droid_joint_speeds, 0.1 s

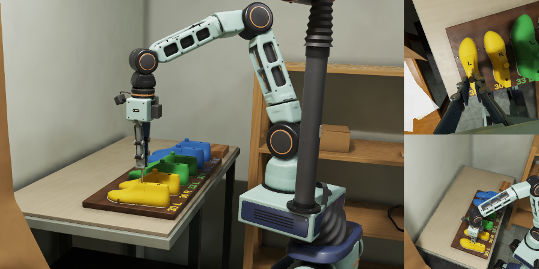R joints 5 19 59 106 -18 65 40, 343 300 156, 1 0 -100, 34 -94 1, 14. Torso joints 244. Base. Camera -472 1195 507, 55 -81 -22, -82 -57 3

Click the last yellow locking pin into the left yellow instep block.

[-0.04, 0.05, -0.04, 0.05, -0.05, -0.07, 0.04, 1.00, -0.001, 0.000, 0.000, 0.00]
